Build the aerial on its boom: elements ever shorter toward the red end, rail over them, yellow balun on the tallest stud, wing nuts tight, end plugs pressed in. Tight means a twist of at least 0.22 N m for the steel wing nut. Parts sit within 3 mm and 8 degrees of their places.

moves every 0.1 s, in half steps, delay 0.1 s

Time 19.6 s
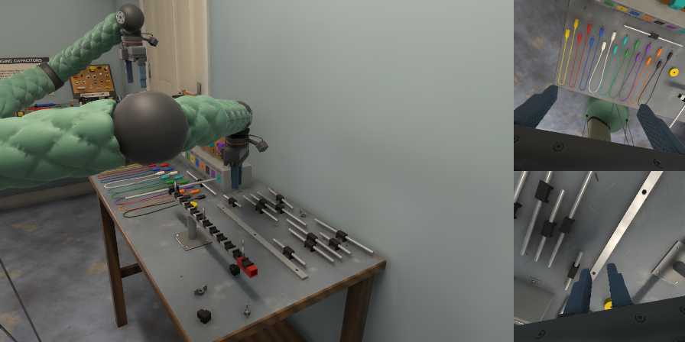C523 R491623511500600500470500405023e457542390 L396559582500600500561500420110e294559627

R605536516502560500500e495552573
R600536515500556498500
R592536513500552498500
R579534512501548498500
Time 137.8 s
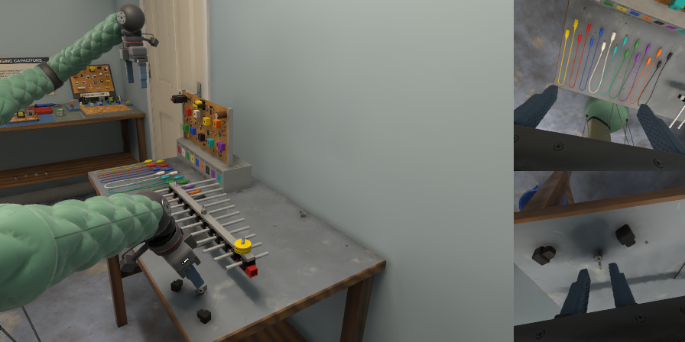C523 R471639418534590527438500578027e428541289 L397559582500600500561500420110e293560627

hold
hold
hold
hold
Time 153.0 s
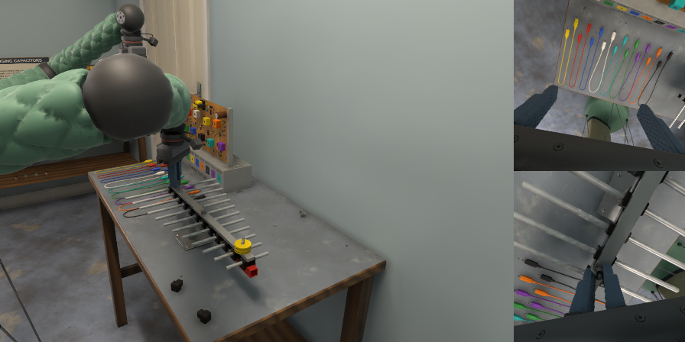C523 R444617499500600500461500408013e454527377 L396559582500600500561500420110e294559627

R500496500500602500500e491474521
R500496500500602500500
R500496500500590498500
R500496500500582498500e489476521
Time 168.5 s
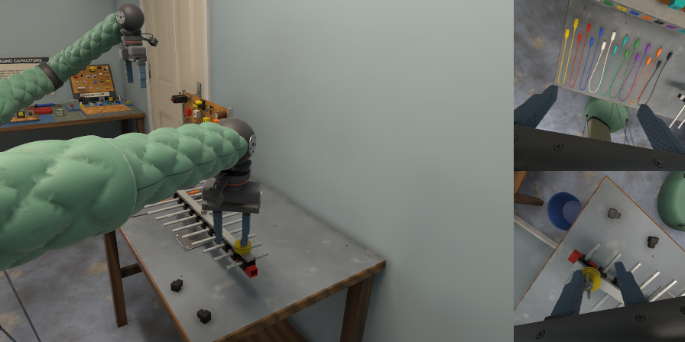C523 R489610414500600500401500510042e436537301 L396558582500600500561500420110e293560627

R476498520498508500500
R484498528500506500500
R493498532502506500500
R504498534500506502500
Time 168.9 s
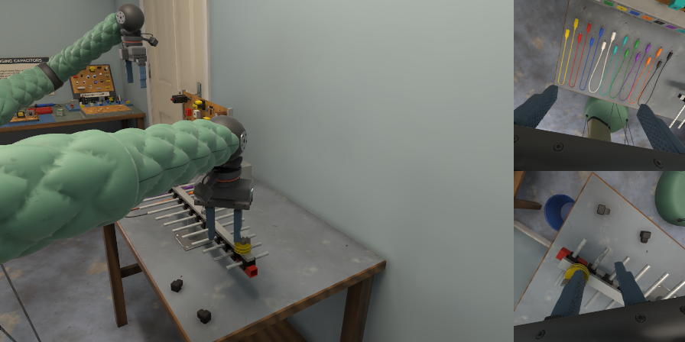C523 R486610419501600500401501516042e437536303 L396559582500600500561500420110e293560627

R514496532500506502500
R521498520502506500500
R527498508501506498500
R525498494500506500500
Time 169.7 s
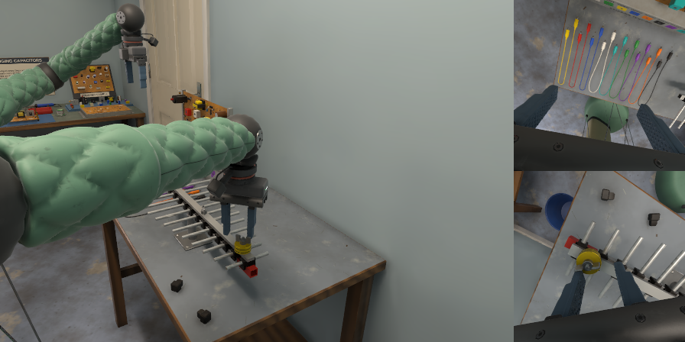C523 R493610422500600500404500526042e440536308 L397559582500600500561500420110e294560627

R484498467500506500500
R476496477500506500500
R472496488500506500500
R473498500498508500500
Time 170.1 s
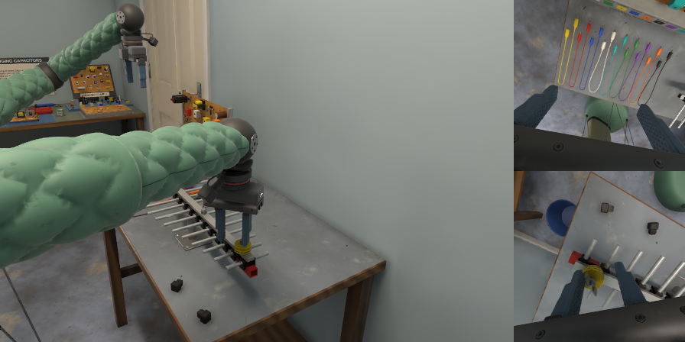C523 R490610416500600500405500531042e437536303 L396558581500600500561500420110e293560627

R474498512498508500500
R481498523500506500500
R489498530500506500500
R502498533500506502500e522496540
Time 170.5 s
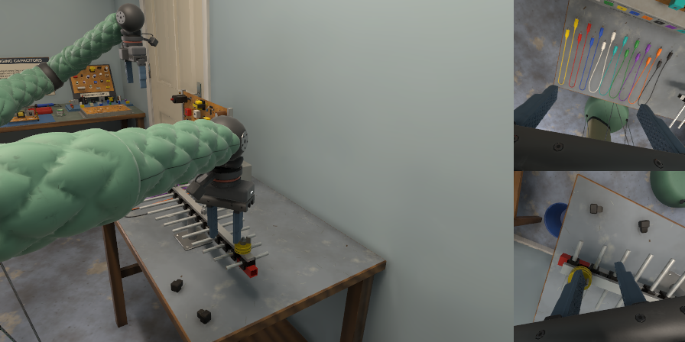C523 R486610420501600499407501537042e438536305 L396559582500600500561500420110e293560627

R510496533502506501500e522496542
R509488520502504500500
R507480504
R529480476
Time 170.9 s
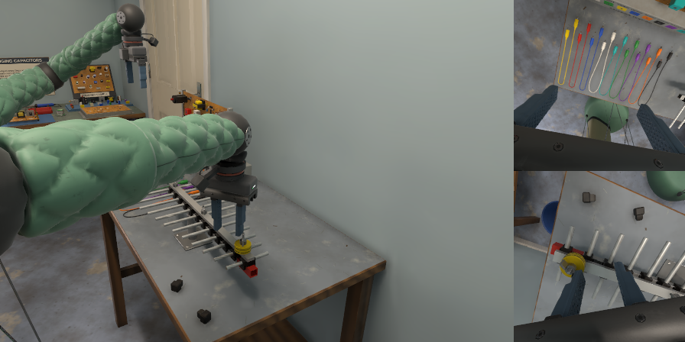C523 R488609425500600500408500540042e440534309 L397559582500600500561500420110e293560627

R553488454
R540498461
R515500484
hold
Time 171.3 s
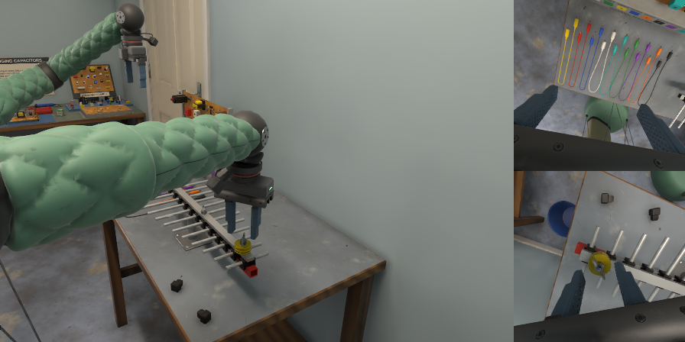C523 R496607418500600500408500539042e439535306 L397558581500600500561500420110e293560627

hold
hold
hold
hold
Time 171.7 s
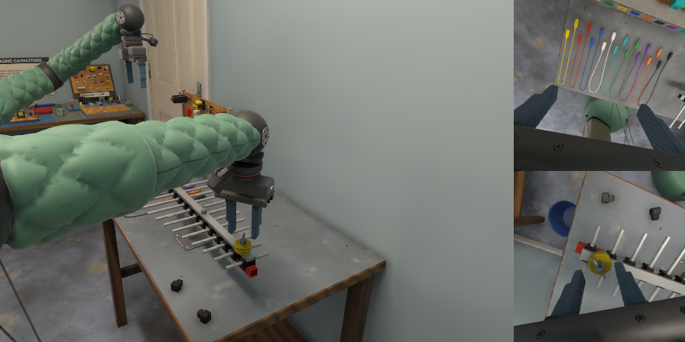C523 R496607419500600500408500539042e439535306 L396559582500600500561500420110e293560627

R499498496
hold
hold
R498510499
R496522501
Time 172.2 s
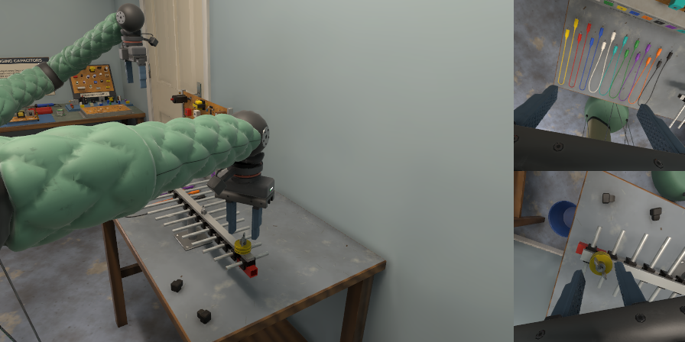C523 R496607418500600500408500539042e438535306 L396559582500600500561500420110e293560627

R498522499
R498514499
R498506499
R498500499
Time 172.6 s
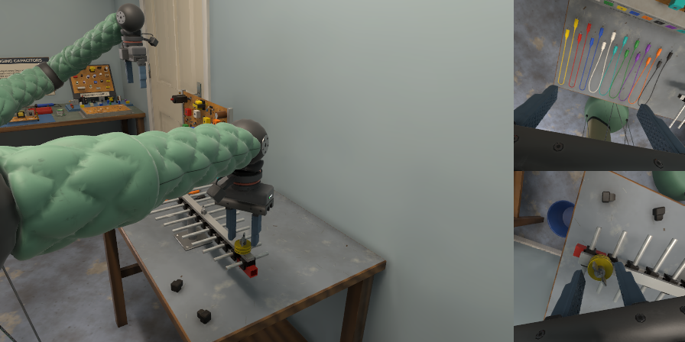C523 R495612419500600500408500539042e439537307 L397559582500600500561500420110e293560627

R499498496500500500460
R499498496500500500460
R498498499500500500462
hold
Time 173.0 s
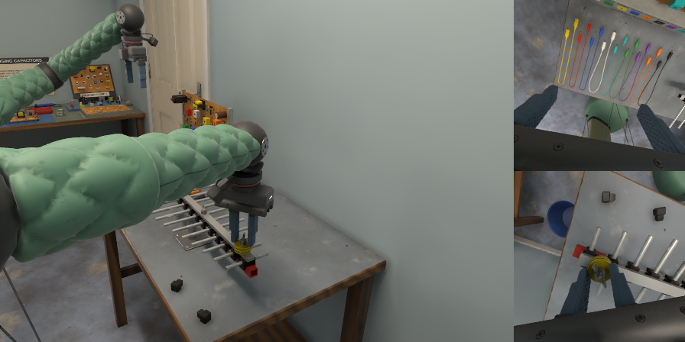C523 R495612419500600500408500539016e439537307 L396559582500600500561500420110e293560627

R498498499500506500500
R498498499500542500500e505492513
R498498499500580500500
R498498499500598500500
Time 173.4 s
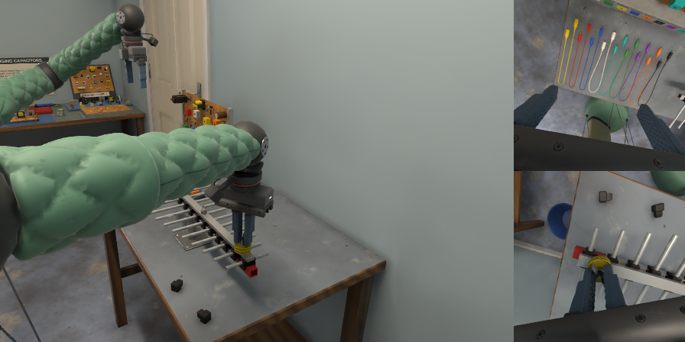C523 R495612419500600500414500551013e439536307 L397559582500600500561500420110e293560627

R498498499500602500500e503486514
R498498499500602500500
R498498499500602500500
R500498498500602500500e504484516
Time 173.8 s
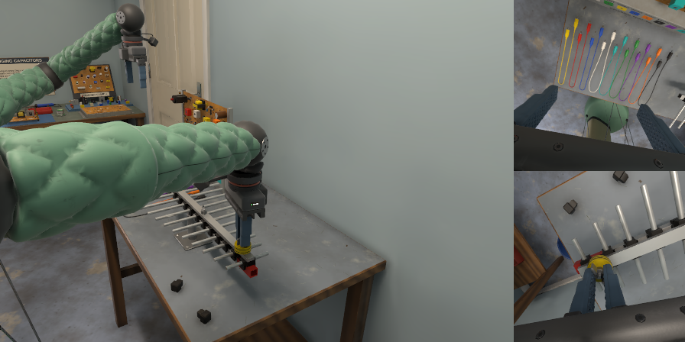C523 R495612419500600500481500598013e439532308 L396559582500600500561500420110e293560627

R500498498500604498500
R500498498500604498500
R500496498500604500500e504486516
R498496499500606500500
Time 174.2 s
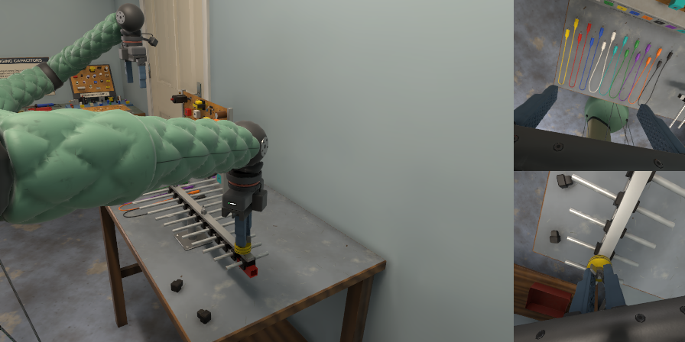C523 R495612419500600500545500589013e438529309 L396559582500600500561500420110e293560627

R498496499500600500500
R498496499500574500500e504486516
R498496499500546500500
R498496499500534500500
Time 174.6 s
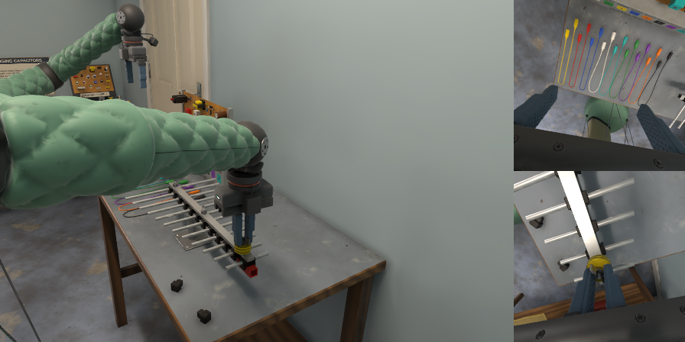C523 R495612419500600500590500544014e438525310 L397559582500600500561500420110e293560627

R498496499500532500500
R498496499500534500500
R498496499500532500500
R498496499500530500500
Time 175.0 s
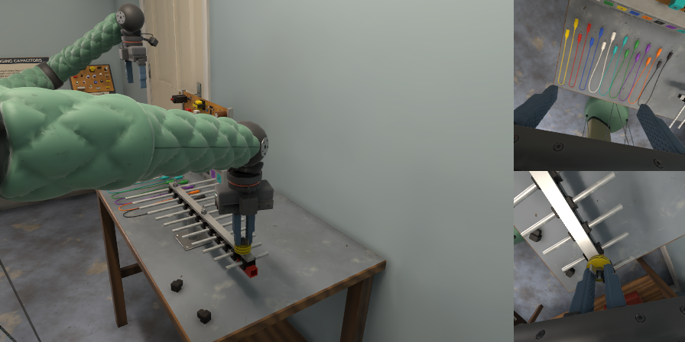C523 R495612419500600500597500525014e437524311 L397559582500600500561500420110e293560627

R498496499500528500500
R498496499500526500500
R498498499500496500500
R498498499500488500500
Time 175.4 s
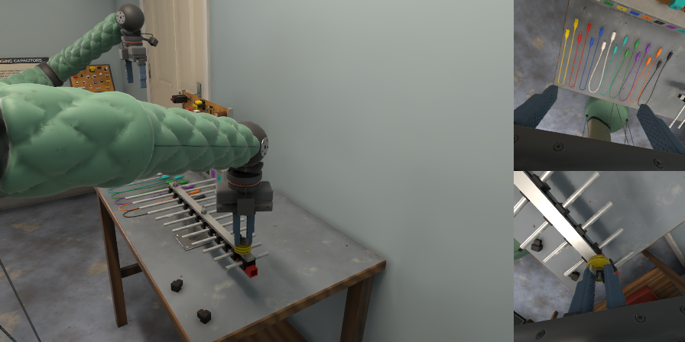C523 R495612419500600500600500510014e437523311 L396559582500600500561500420110e293560627

hold
hold
hold
R497498497500500500500
R499498496500498500517
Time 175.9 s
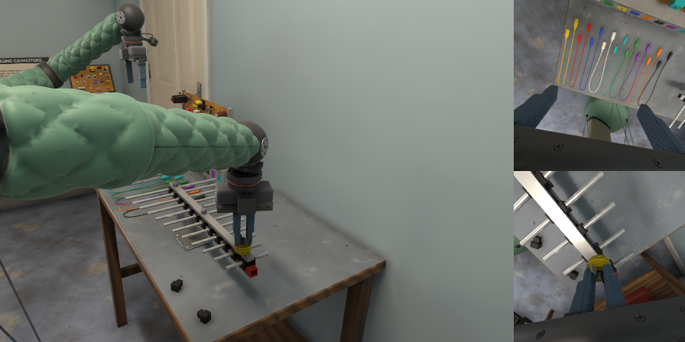C523 R495612419500600500599500516013e437524311 L396559582500600500561500420110e293560627

hold
hold
hold
R498492499
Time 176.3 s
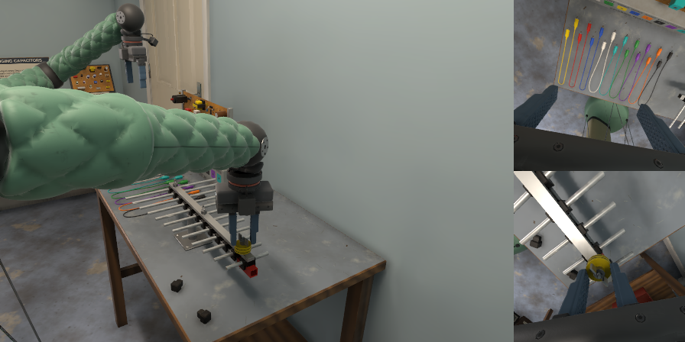C523 R496612419500600500599500517030e437524311 L396559582500600500561500420110e293560627

R498470499504496501500
R499450494509492502500
R499448478513486503500
R496462460517478504500
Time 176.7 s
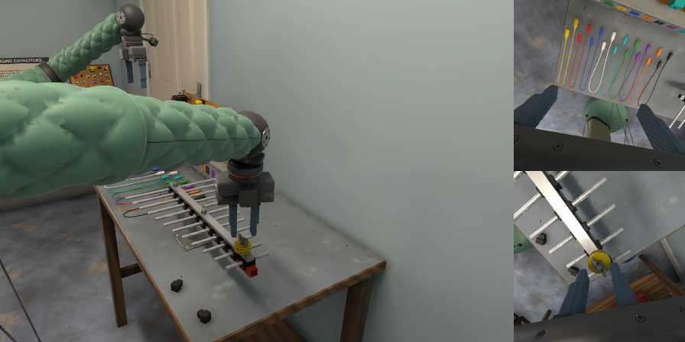C523 R495606418499600504598500521030e436523308 L397559582500600500561500420110e293560627

R495496437524470506500
R492532424530466511500e471568425
R486562423530462515500
R476578434528460516500
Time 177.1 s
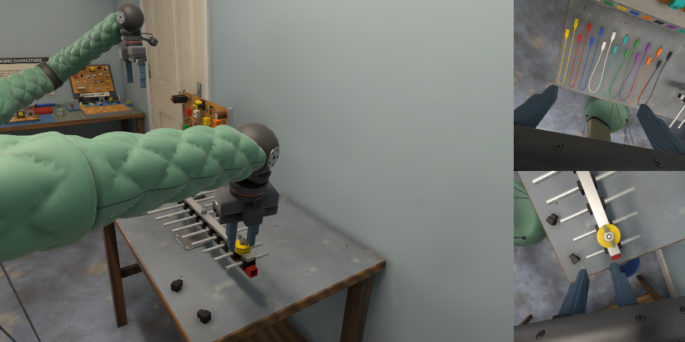C523 R494608404490597521590500543030e428532292 L396558581500600500561500420110e293560627

R467592450529460518500
R461592468527460520500
R457588486524462521500
R456576498519468520500e520552516
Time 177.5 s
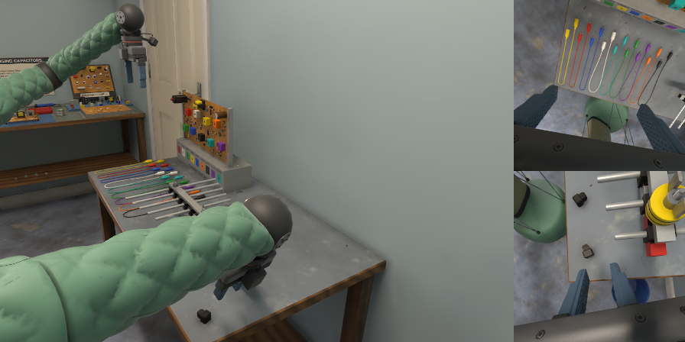C523 R486630395465587535571500571030e425555282 L396559582500600500561500421110e293560627

R465552507513478513500e522534522
R475530508508484508500e519526520
R487514505
R496502501502498501500
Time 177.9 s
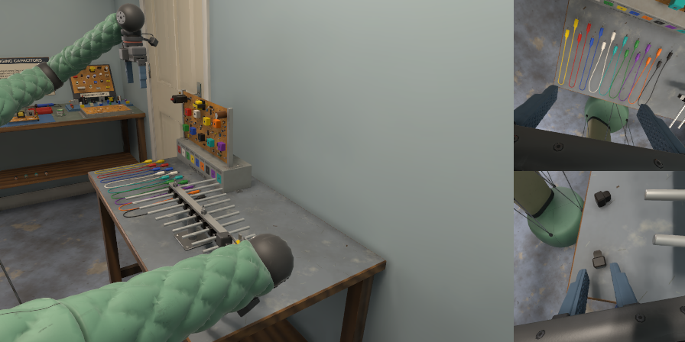C523 R480639397454581536561500579030e427559284 L397559582500600500561500420110e293560627

hold
hold
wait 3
R498498500
hold
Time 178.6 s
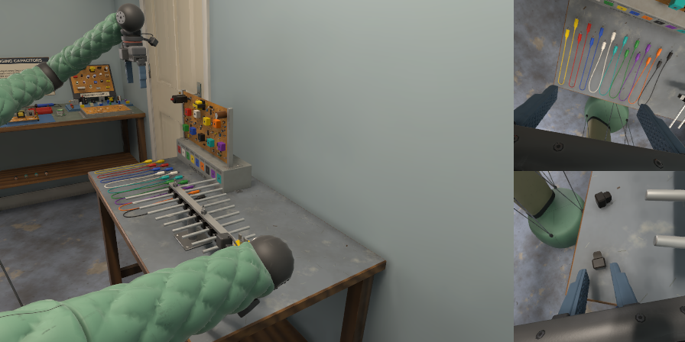C523 R480639397453581536561500579030e427560284 L396559582500600500561500420110e293560627

hold
hold
R489514505
R478530511498502500500
R478530511
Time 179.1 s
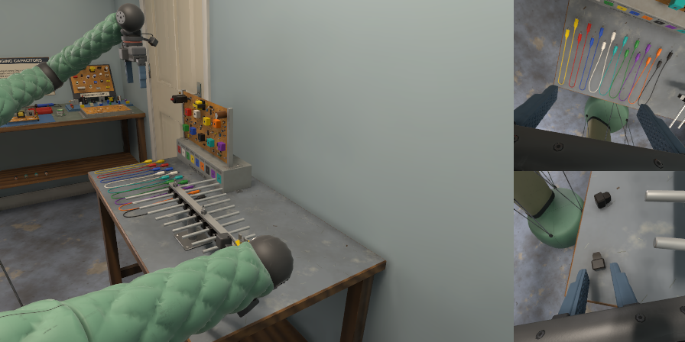C523 R480640398454581536561500579030e427560284 L396559582500600500561500420110e293560627

R487518507
R492508502
R496502499500500500470
hold
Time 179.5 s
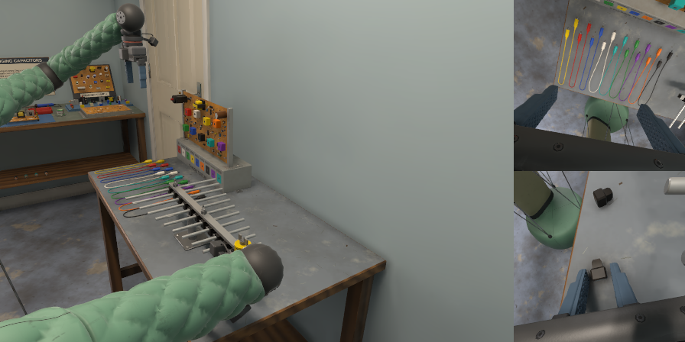C523 R477645400454581536562501579030e428562285 L397559582500600500561500420110e293560627

hold
hold
R501494498
R519474495500510500500
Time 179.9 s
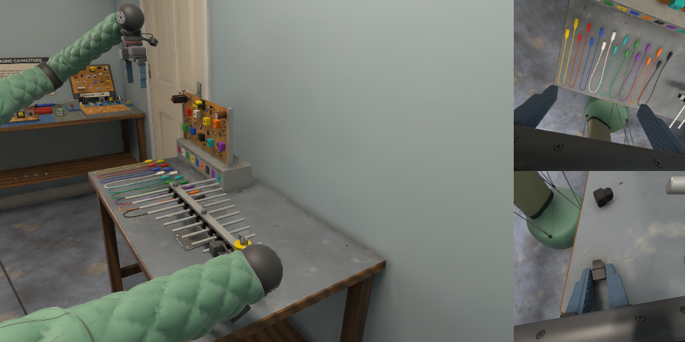C523 R477645400453581536562501579019e428562285 L396559582500600500561500420110e293560627

R541448492500524500500
R562426493501534498500
R580412497501538498500
R588416499500532500500e515472521
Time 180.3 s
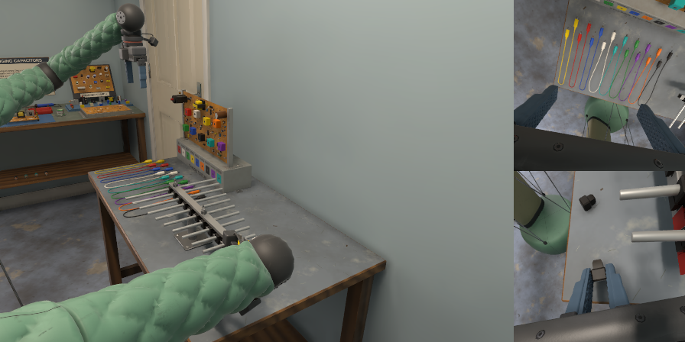C523 R485636399460581543573500568019e426559283 L397559582500600500561500420110e293560627

R583428505500522500500e527470537
R565458513
R545486518
R519512518
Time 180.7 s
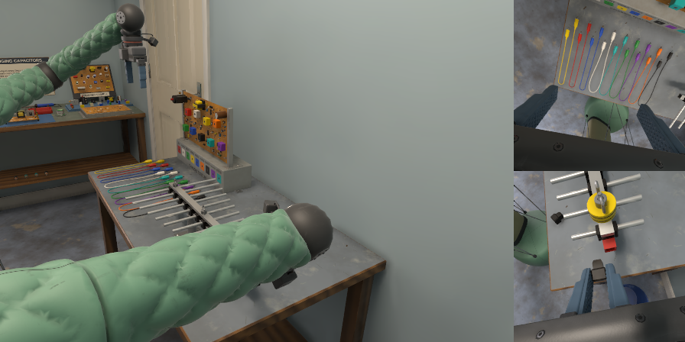C523 R503621400468581549584501555019e430553288 L396559582500600500561500420110e293560627

R501526514
R496518507
R497502503
hold
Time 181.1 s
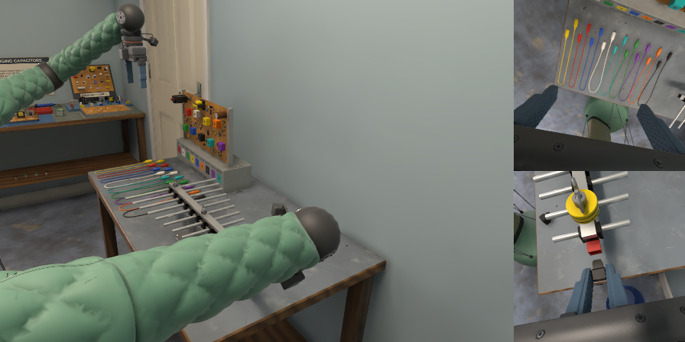C523 R506625404468581549584500555019e432555291 L397558582500600500561500420110e293560627

R498498499
hold
hold
R499498496
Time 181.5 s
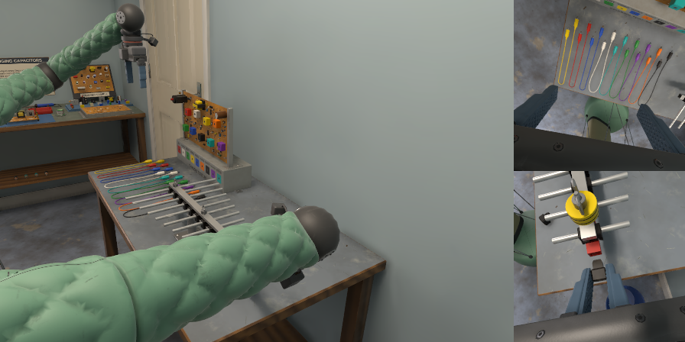C523 R505625404468581549584500555019e433555291 L396559582500600500561500420110e293560627

R497498495
R497498497
hold
hold
hold
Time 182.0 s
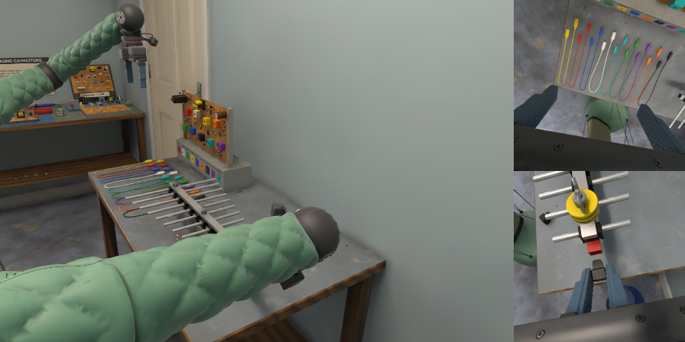C523 R505625404468581549584500555019e432555291 L396559582500600500561500420110e293560627

R498498499
R494498501500502500500
R493496504
R493496506
R494496508
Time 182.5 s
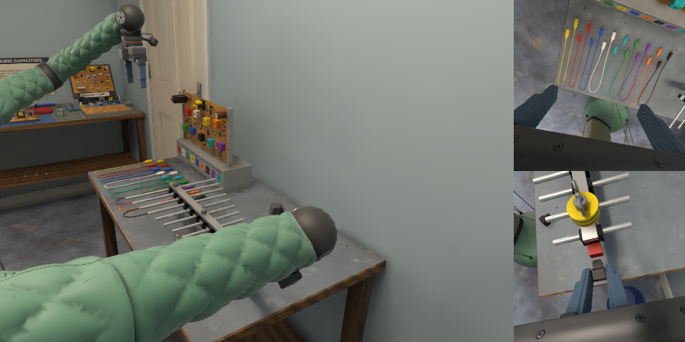C523 R504625405468581549584500554019e432555291 L396559582500600500561500420110e293560627

R494498508
R494498508
R492498508
R492496508
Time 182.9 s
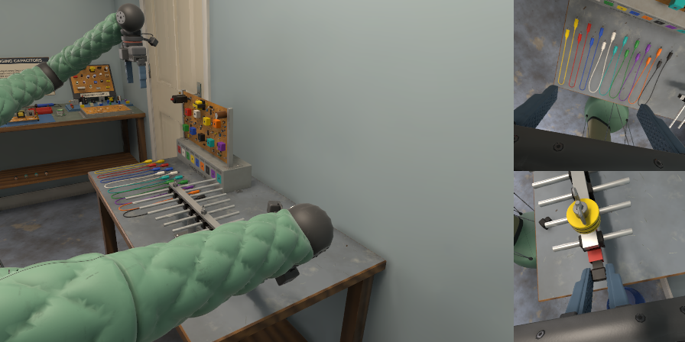C523 R504625407468581549584500554019e433555292 L397559582500600500561500420110e293560627

R488498511
R489500513
R489500513
R485500516
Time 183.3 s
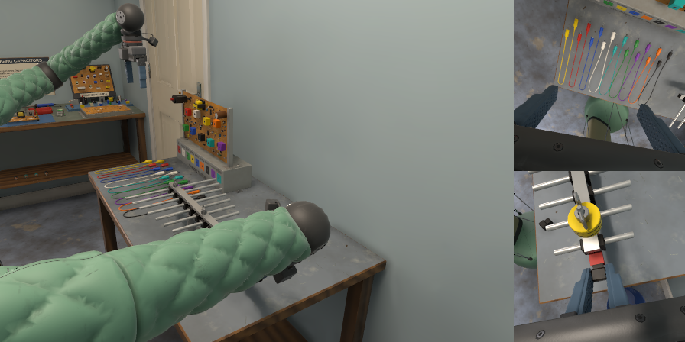C523 R503625407469582549584500554019e433554292 L397558581500600500561500420110e293560627

R484500518
R483500523
R482500521
R481500525
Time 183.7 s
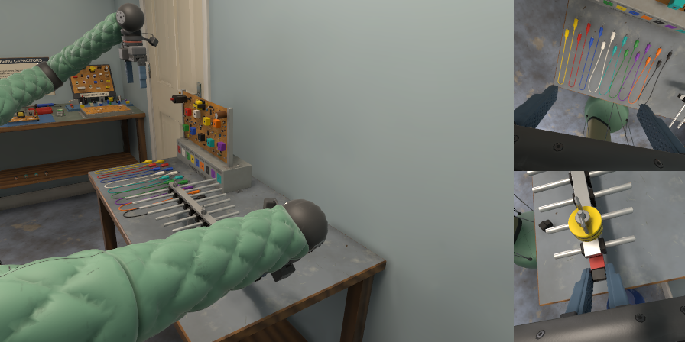C523 R502625408469582548584500554019e433554292 L397558581500600500561500420110e293560627

R498498500502500501500
hold
hold
hold
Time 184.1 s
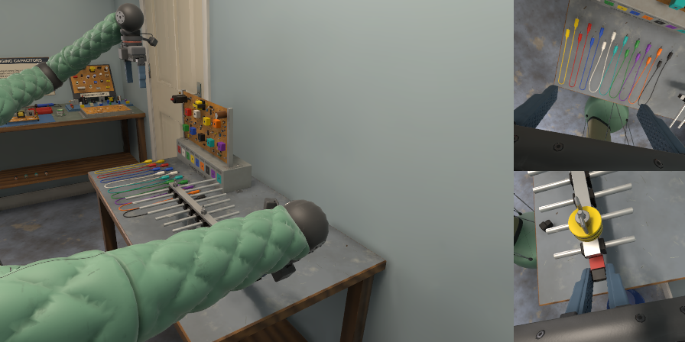C523 R502625408469582548584500554019e433554292 L396558582500600500561500421110e293560627

hold
hold
R498500500502500501500
R499500496
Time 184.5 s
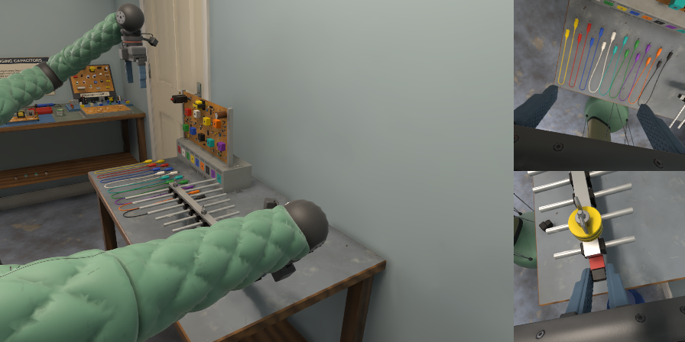C523 R502625408468582548584500554019e433554292 L396558582500600500561500420110e293560627

R501500496
hold
hold
R500498498500500500500
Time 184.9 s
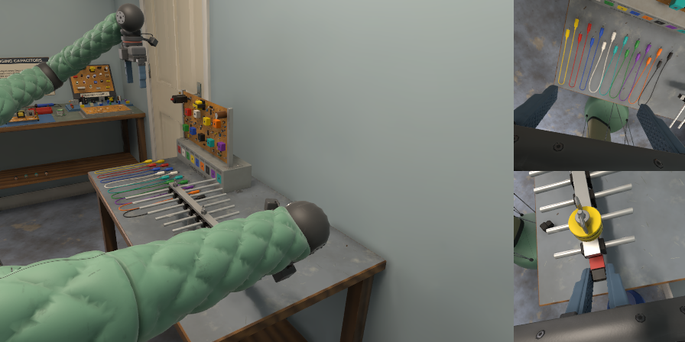C523 R502625408468581549584501555019e433555292 L396559582500600500561500421110e293560627

hold
hold
R499498496
R499498496500500500511
hold
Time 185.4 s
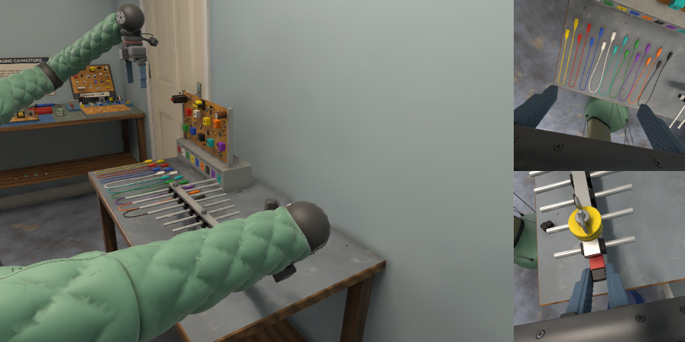C523 R502625408467581549584501555019e433555292 L397559582500600500561500420110e293560627

hold
hold
R497496497
R505482486499496496500
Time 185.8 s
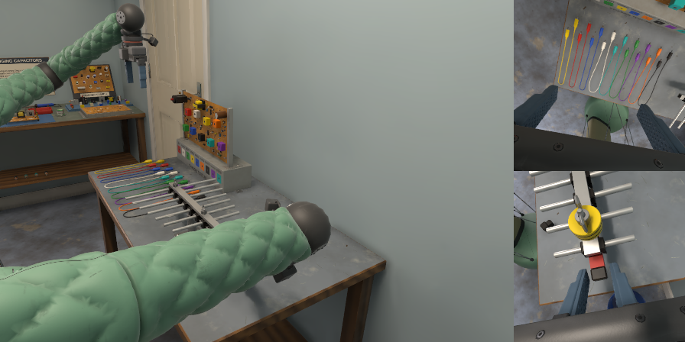C523 R502625408467581549584501555030e433555292 L397559582500600500561500420110e293560627

R513462470497486495500
R512444458491468490500
R506436455486452485500
R485436463484444483500
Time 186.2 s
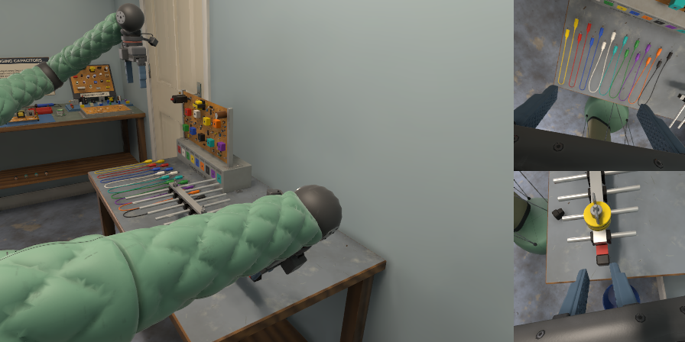C523 R505617402465585540573499568030e433552293 L396558582500600500561500420110e293560627

R461446474485442481500
R440470492489442478500e497470505
R429490503490442478500e499476506
R425508514492442477500e501486506
